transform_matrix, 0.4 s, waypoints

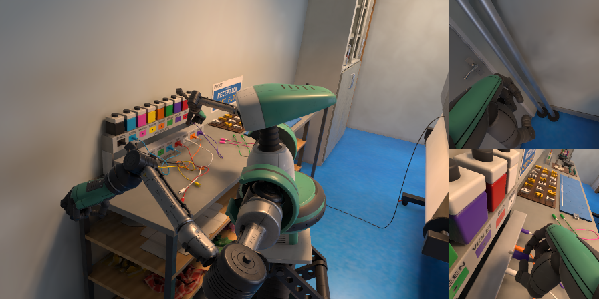R 483 -673 139, 35 -13 -93, -35 -94 -1, 0, tips 18 36 105, 18 58 107, 7 45 63, -10 42 56, -22 42 51. L 490 339 224, 24 -11 -96, -89 -42 -17, 13, tips 17 -27 107, 17 -67 108, 6 -44 74, -10 -40 66, -21 -39 60. Base. Camera 61 1032 756, 12 -91 -39, -98 -17 9
right matrix: 0.866 -0.353 0.354 0.483 -0.329 -0.936 -0.128 -0.673 0.376 -0.006 -0.927 0.139; gripper: 0.000; thumb: 0.018 0.036 0.105; index: 0.018 0.058 0.107; middle: 0.007 0.045 0.063; ring: -0.010 0.042 0.056; little: -0.022 0.042 0.051
left matrix: 0.380 -0.893 0.241 0.490 -0.903 -0.415 -0.115 0.339 0.202 -0.174 -0.964 0.224; gripper: 0.013; thumb: 0.017 -0.027 0.107; index: 0.017 -0.067 0.108; middle: 0.006 -0.044 0.074; ring: -0.010 -0.040 0.066; little: -0.021 -0.039 0.060
base: 0.000 0.000 0.000

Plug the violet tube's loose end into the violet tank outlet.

right matrix: 0.867 -0.350 0.355 0.485 -0.325 -0.937 -0.130 -0.674 0.378 -0.003 -0.926 0.137; thumb: 0.020 0.049 0.098; index: 0.021 0.045 0.100; middle: 0.007 0.046 0.061; ring: -0.010 0.043 0.055; little: -0.022 0.043 0.049
left matrix: 0.380 -0.893 0.241 0.489 -0.903 -0.415 -0.115 0.339 0.203 -0.174 -0.964 0.224; thumb: 0.017 -0.027 0.106; index: 0.017 -0.067 0.107; ring: -0.010 -0.040 0.065; little: -0.021 -0.039 0.059
